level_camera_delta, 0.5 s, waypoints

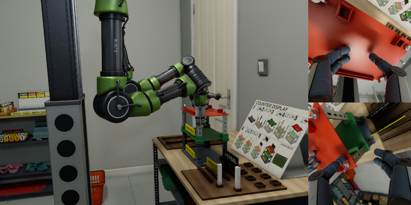R 202 236 1150, 12 90 42, -24 43 -87, 65, tips 0 -42 146, 12 40 146, -12 40 147. L 232 216 1314, 9 99 -13, 51 -16 -85, 42, tips 0 30 145, 12 -29 146, -12 -29 146. Base. Camera 474, 0 14 99, 100 3 0

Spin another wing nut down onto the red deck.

R496501487500500500497t500503500i500500501m500500500 L499513500498500500511t500500500i500492502m500487503 B500500500
